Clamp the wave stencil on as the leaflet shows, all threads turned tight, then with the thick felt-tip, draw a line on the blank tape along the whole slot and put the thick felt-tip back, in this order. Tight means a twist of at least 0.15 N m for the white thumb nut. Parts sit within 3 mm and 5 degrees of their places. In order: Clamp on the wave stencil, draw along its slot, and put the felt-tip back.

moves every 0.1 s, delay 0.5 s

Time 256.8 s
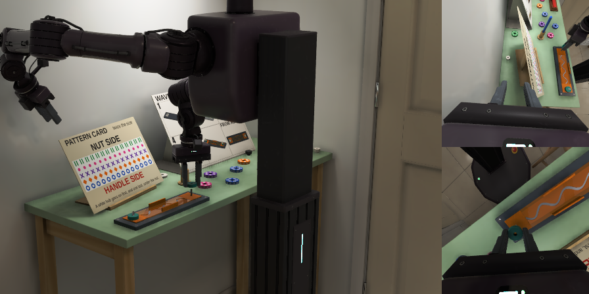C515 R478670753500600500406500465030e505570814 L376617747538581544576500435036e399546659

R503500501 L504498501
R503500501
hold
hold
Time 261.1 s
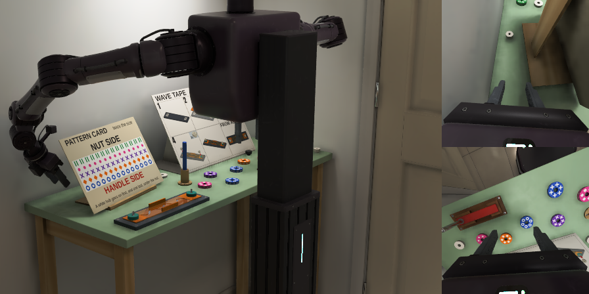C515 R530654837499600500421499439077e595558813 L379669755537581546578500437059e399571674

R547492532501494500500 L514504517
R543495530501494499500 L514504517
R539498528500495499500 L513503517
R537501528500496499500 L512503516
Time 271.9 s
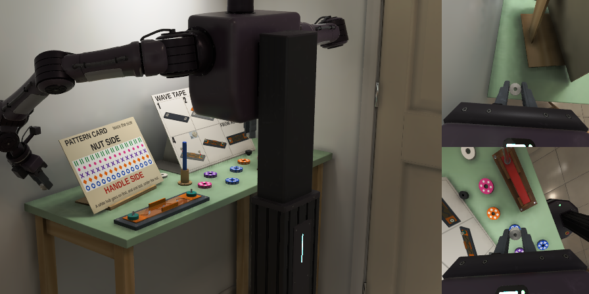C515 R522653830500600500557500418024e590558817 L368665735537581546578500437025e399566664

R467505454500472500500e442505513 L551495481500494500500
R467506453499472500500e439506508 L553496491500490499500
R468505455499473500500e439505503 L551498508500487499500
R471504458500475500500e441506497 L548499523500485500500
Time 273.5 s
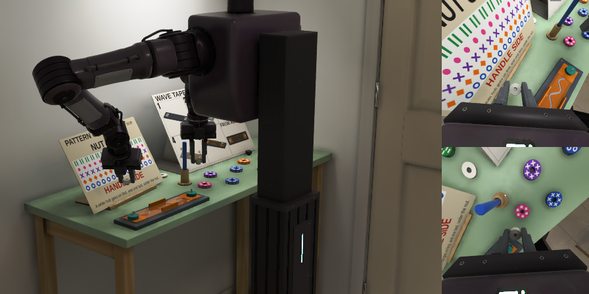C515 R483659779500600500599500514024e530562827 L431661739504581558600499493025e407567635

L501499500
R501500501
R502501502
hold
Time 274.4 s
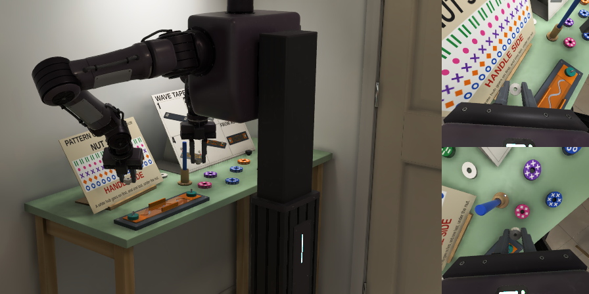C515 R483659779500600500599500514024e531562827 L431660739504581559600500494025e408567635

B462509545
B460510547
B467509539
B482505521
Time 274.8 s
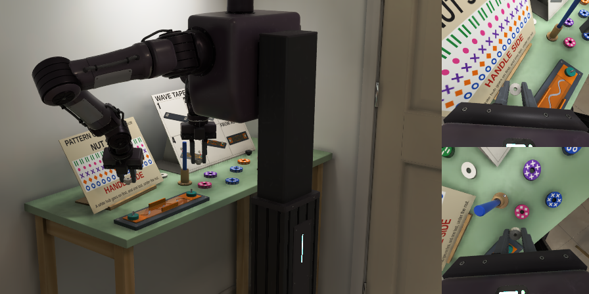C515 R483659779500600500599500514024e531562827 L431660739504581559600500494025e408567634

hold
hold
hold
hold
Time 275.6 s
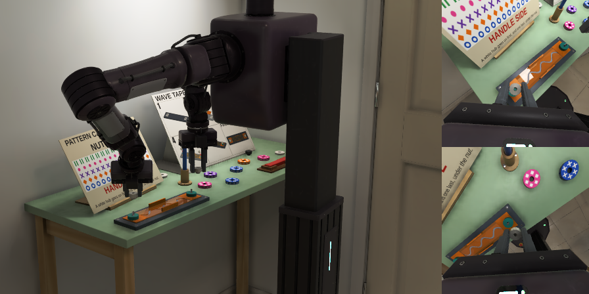C515 R482660757500600499596500530024e522562811 L438661709495581558600500510025e431567602

hold
R500501500500499500500 L501501500
R497506497500495500500 L502508498
R492512495500492500500 L501516497
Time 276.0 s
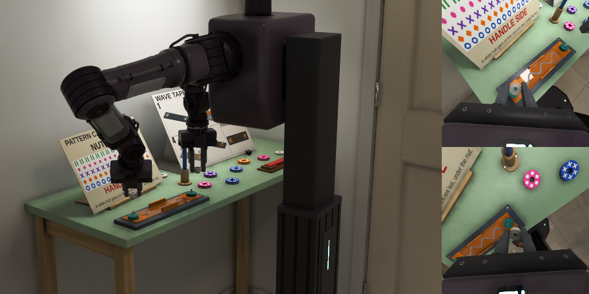C515 R483659755500600500595500530024e522562811 L439660707494581559600500510025e432567601

R490515495500491501500 L500518498
R490516496500491501500 L500516499
R495515498 L501512500
R499512499500498500500 L501509500
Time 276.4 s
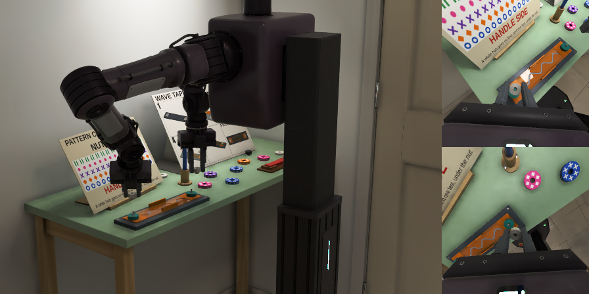C515 R482660756500600500595500531024e521563810 L438661707494581559600500510025e431567601

R501506499 L501507500
L501509499
R500500501 L501509499
L500508499
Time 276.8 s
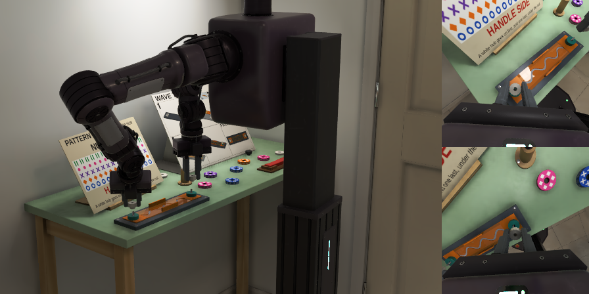C515 R477667753500600500590500544024e516566808 L438669707495581559600500510025e430570604

hold
hold
hold
hold
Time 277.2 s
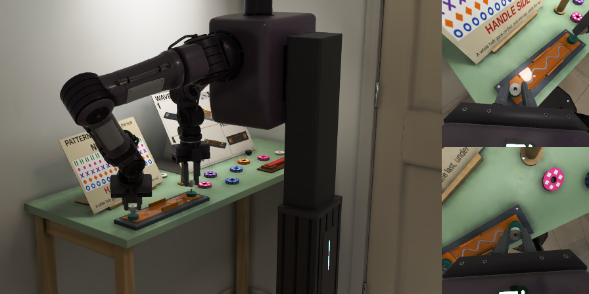C515 R478669753500600500590500544024e516567807 L438671706494581559600500510025e430572605

L500501500500500500518
hold
hold
hold
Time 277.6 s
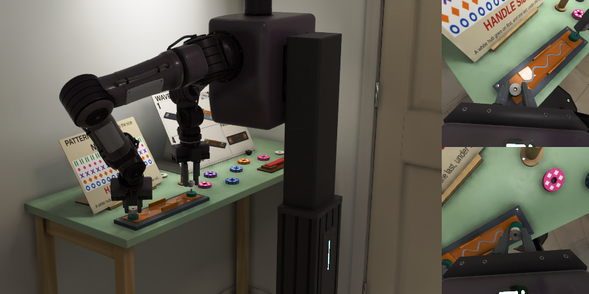C515 R477669753500600500590500544024e516567807 L438672707495581559600500510025e430572605

L500500501
hold
L501498500496493500500
L501498499489481498500
L500499499486473496500
L500500498487470495500
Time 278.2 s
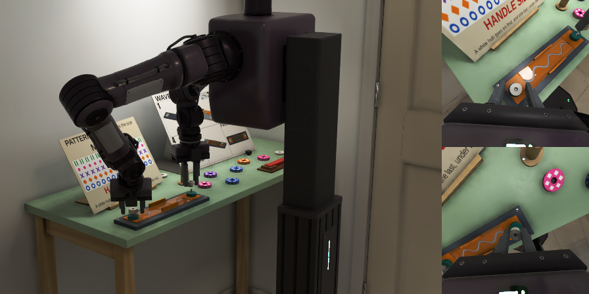C515 R477669753500600500590500544024e516567807 L438673707495581559600500510043e430572605

L500501498489469494500
L500500498489468494500
L500500497490467492500
L501500497491465490500
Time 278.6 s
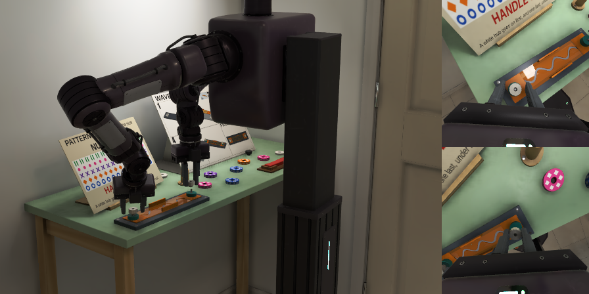C515 R477669753500600500590500544024e516567807 L438673706485588545594499534043e427574610

L502500497491462488500
L502500498493456486500e494501532
L503500498495450485500e490484527
L502499498498448488500e493485514
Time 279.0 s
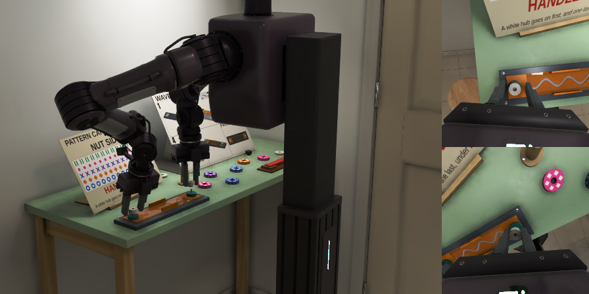C515 R477669754500600500590500544024e516567807 L438673705479595521567499574043e422580626

L502498499500448492500
L502499499501448496500
L501500498501448499493e500499500
L501499499500448500500
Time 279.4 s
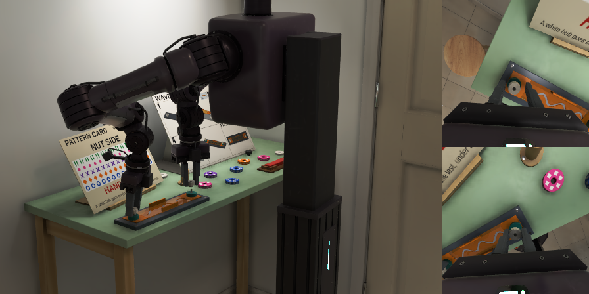C515 R477669754500600500590500544024e516567807 L438673705493600501506499600043e419580639

L501499501500448500500e501503501
L501500500500448500500e499498502
L500499500500448500500
L501499500500448500500e500501501
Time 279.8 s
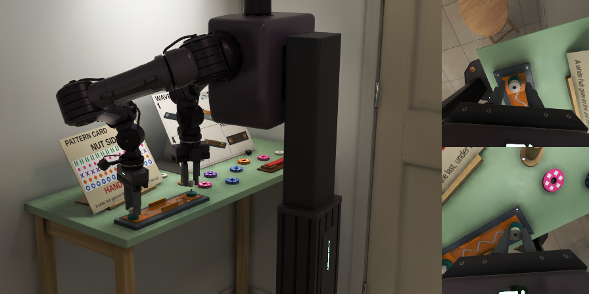C515 R477669753500600500590500544024e516567807 L439673704500600500432500574043e419579638

L501500499500448500500e499497502
L501499500500448501500
L501500499500454500500
L501501499500469500500
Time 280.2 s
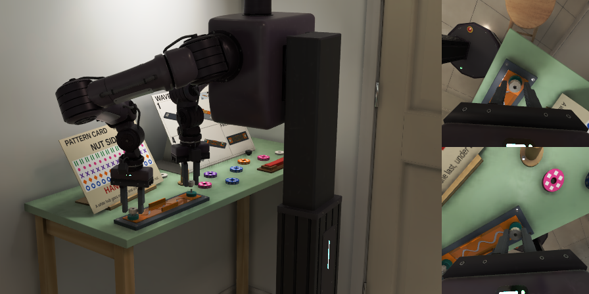C515 R477669754500600500590500544024e516567807 L438673705500600500400500502036e419580638

L501501499500484500500
hold
L501499500500499500500
hold
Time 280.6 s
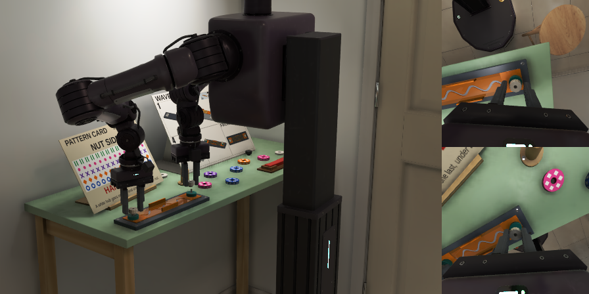C515 R477669754500600500590500544024e516567807 L439673705500600500427500432036e420581638

hold
hold
hold
hold
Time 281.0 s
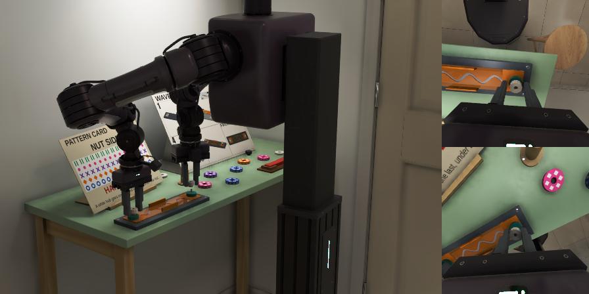C515 R477669754500600500590500544024e516567807 L439673705500600500437500422036e420582637

L501500500
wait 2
R502503498 L501499499500493500500e499498502
R502506497 L501499499500487500494
R502509498 L501499499500485500500
R501510499 L501500499500487501500
R501508500 L501500499500493501500
L501499500500498500494
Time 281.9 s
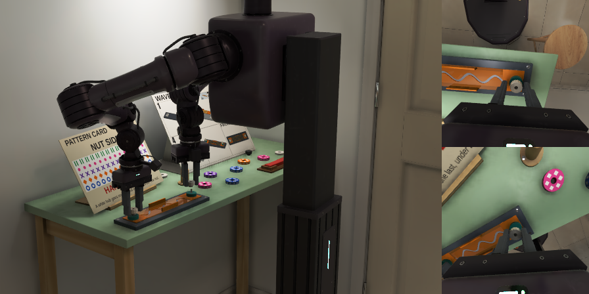C515 R478670753500600500590500544024e516568807 L439673705500600500441500419036e420581638

hold
L501499501500500500494
hold
L501499500501500500494
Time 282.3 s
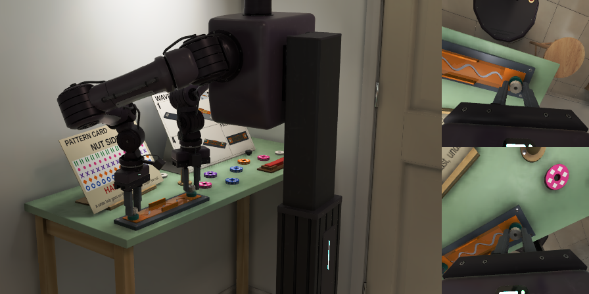C515 R478673753500600500590500544024e515570806 L439674704500600500456500410030e420582637

hold
hold
R500501500500523501500 L501500500500523500500
R500501500500547501500 L501500500500547500500
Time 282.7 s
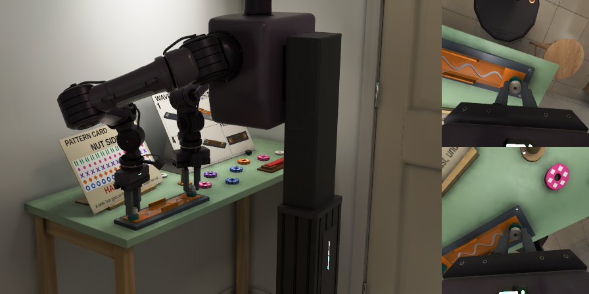C515 R478673753500600500590500544024e515570806 L439673704500600499456499410025e420582638

R500501500500555500500 L501500500500554499500e496490505
R500501500500555500500 L501500500500554499500
R500501500500555501500 L501500500500555500500
R500501500500556501500 L501500500500555500500
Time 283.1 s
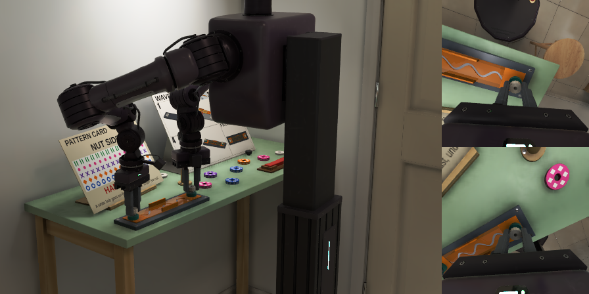C515 R478673753500600500592500540024e515570806 L439673704500600500452500412025e420582637

R500501500500556500500 L500500500500555500500e497490507
R500501501500555500500 L500500500500554500500
R500501501500555501500e505508499 L500500500499554500500
R500501501500555500500e499499500 L500500500499555500500
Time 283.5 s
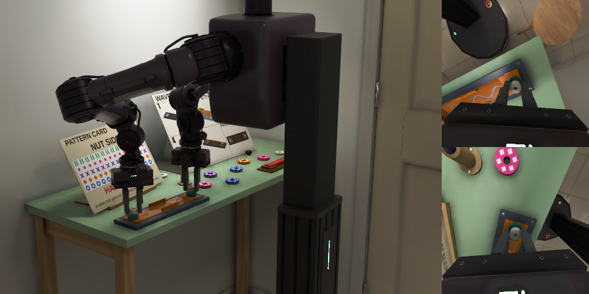C515 R478673753500600500587500450024e519576807 L439674704500600500401500487025e419578639

R500501501500556500500 L500500500500555500500
R500501501500556500500e501502500 L500500500500554500500e497489507
R500501501500555500500e498497500 L500500500500554500500
R500501501500555500500 L500500500500555500500
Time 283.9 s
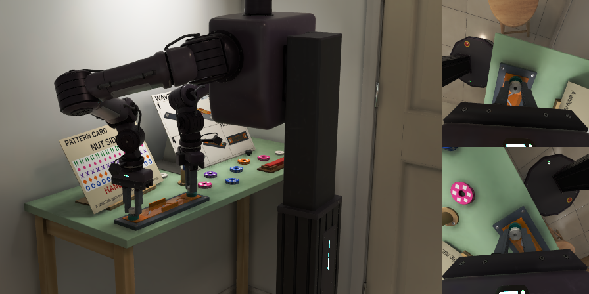C515 R478673753500600500520500402024e522580807 L439674704500600500424500565025e417573641

R500501501500556500500e500500500 L500500500500555500500
R501501501500556500500e499498500 L500500500500554500500
R501501501500555500500 L500500500500554500500
R501501501500555500500e499499500 L500500500500555500500
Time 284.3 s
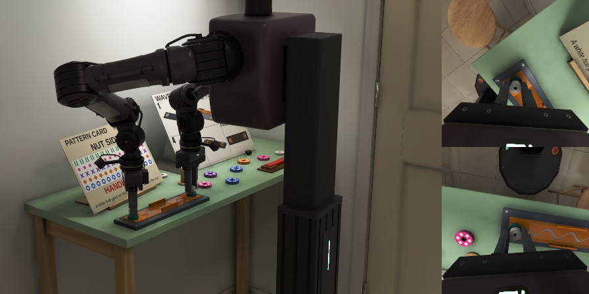C515 R478674753500600500449500414024e522580807 L439674704500600500488500599025e416570643

R501501501500556500500 L500500500500555500500
R501501501500556500500e499500499 L500500500500554500500
R501501500500555500500e498498500 L500500500500554500500e500494505
R501501500500555500500 L500500500500555500500e500498502
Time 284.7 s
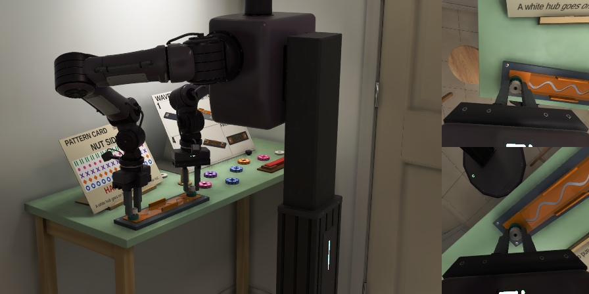C515 R478674753500600500400500492024e522580807 L439674704500600500574500567025e416564647

R501501500500555500500e500501500 L500500500500555500500e500502500
R501501500500556500500e499499500 L500500500500555500500e500501501
R501501500500555500500 L500500500499554500500e500503501
R501501500500552500510 L500501500499551500510
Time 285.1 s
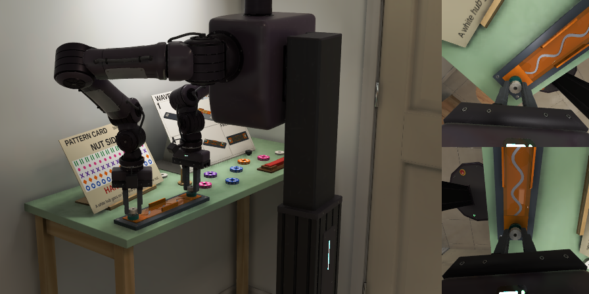C515 R478674753500600500428500569024e522580807 L439674704500600500599500489025e415560650

R501501500500537500508 L500500500500536500508
R501501500500520500500 L500500500500519500500
R501501500500508500500
R500499500 L501500499500502500500
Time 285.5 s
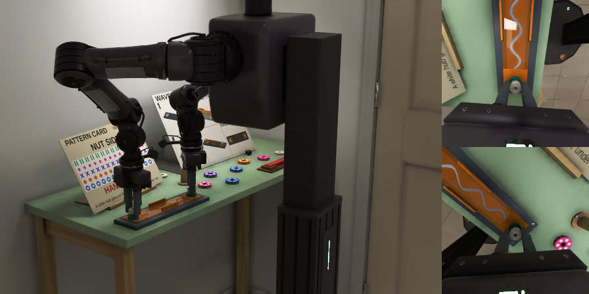C515 R478674753500600500504500600024e522581807 L439674704500600500557500418025e415560650

hold
hold
hold
hold
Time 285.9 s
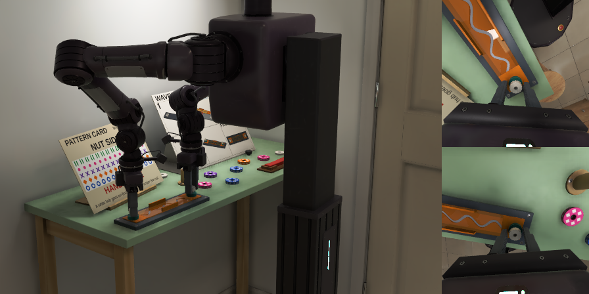C515 R478674753500600500540500592032e523583806 L439674704500600500525500403033e415558651

R501500500500477500500 L500500500500475500500
R501500499500453500500e494489501 L501499500500451500500
R501499499500445500500 L501499499500445500500
R500499499500444500500 L501500499500445500500
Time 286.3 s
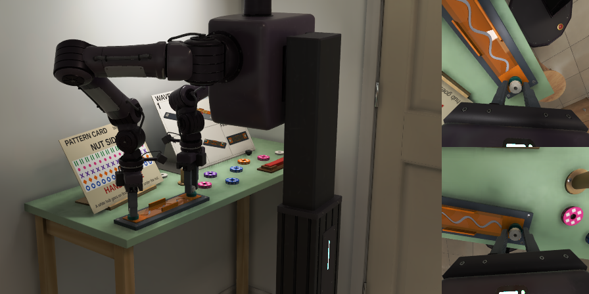C515 R478674753500600500540500592032e523583806 L439674704500600500524500403033e415558651

R501500499500444500500 L501500500500444500500
R501499500500444500500e492488501 L501499500500444501500e502511495
R501499500500444500500 L501499500500444501500
R501499500500444500500 L501500500500444500500
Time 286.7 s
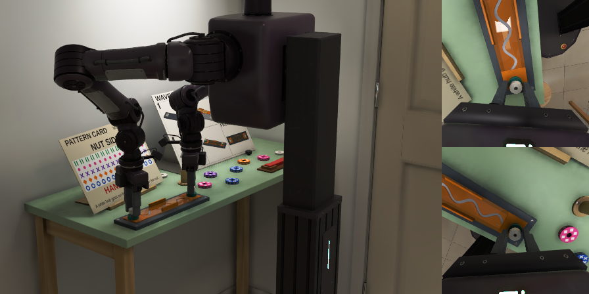C515 R478674753500600500484500599032e521580807 L439674704500600500574500432033e415562648

R501499499500444500500e492488499 L501500499501444500500
R501499499500444500500 L501499499500444501500
R501499500500444501500 L501499500500445500500e502508498
R501500500500444501500 L501500500500445500500
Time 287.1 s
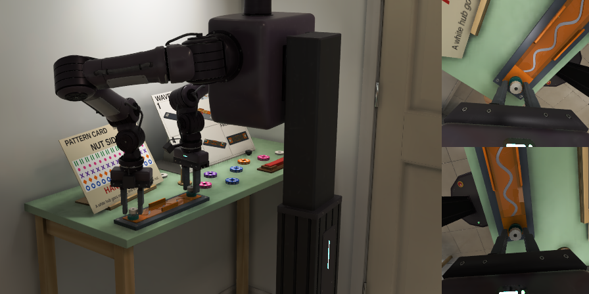C515 R478674753500600500414500551032e519575807 L439674704500600500599500512033e416568644

R500500500500444500500e490487497 L501499500500444501500
R500499500500445500500 L501499500500444501500
R501499500500444500500 L501500500500444500500
R501499499500444500500e490485495 L501500499500444500500e502507496
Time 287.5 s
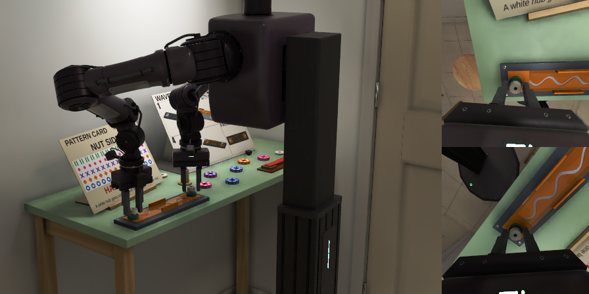C515 R478674753500600500405500467032e516570807 L439674704500600500555500583033e417573641

R501499499500444500500 L501499499500444500500
R501499500500444501500 L501499500500444500500
R501500500500445500500e497496498 L501500500500444500500e502507499
R501499500500445500500e498499499 L501499500500445501500e499499502
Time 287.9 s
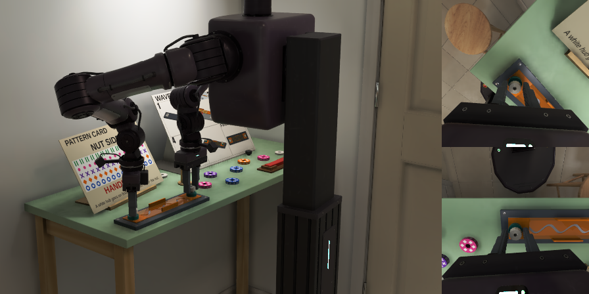C515 R478674753500600500463500407032e512564805 L438674704500600500472500596033e419578639

R501499500500444500500e500499501 L502499500500445501500
R501499500500444500500e501502501 L502499500500444500500e501502500
R501500500500444500500e500500500 L501500499500444500500e499498502
R501500500500447500494e498499498 L500500500500447500494
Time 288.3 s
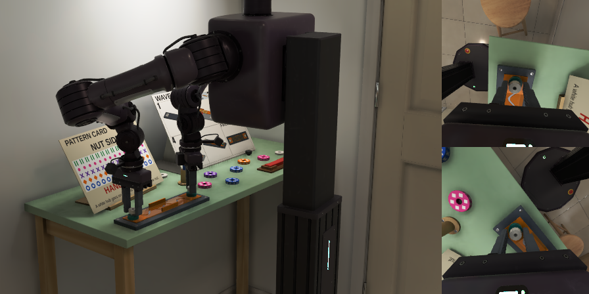C515 R478674753500600500547500412032e508559804 L438674704500600500409500541033e420581638

R501499499500463500500 L501499500501463500500
R501499499500481500500 L501499499500481500500
R501499500500493500500 L501499500500493500500
R501500500500498500494
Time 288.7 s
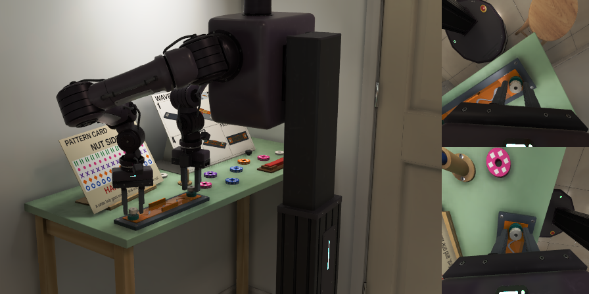C515 R478674753500600500598500479032e508559804 L439674704500600500410500457033e420580638

L501499500500500500494
hold
hold
R500500500500501501494
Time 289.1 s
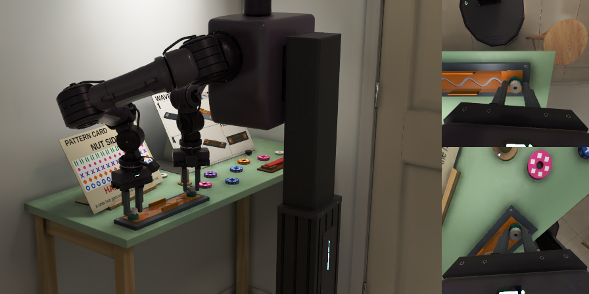C515 R478674753500600500599500516026e508558803 L439674704500600500431500427027e420582637

L501499500500500500494
hold
hold
R500500500500524501500 L501499500500524500500e498494503
R500500500500548500500 L501499500500548500500
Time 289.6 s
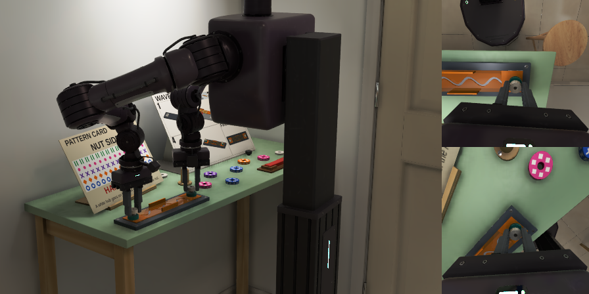C515 R478674753500600500599500516024e508558803 L439674704500600500432500427025e420582637

R500500500500555501500 L501499500500555500500
R500500500500556501500 L501499500500556500500e496490505
R500500500500556500500 L501499500500556500500
R500500500500556500500 L501499500500556500500
R500500500500556501500 L500499500500556500500
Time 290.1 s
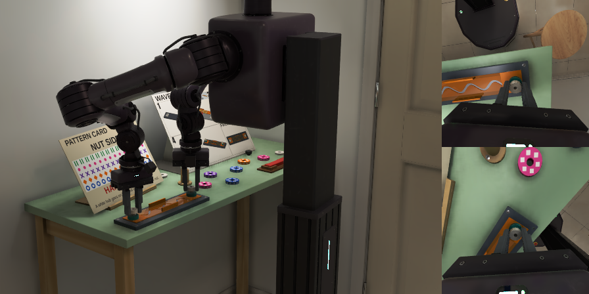C515 R478674753500600500598500479024e509561804 L439674704500600500410500456025e419580638

R500500500500556500500 L500499500500556500500e496487507
R500500500500556500500 L500499500500555500500
R500500500500556500500e505510500 L500499500499556500500
R500500500500556500500 L500499500500556500500
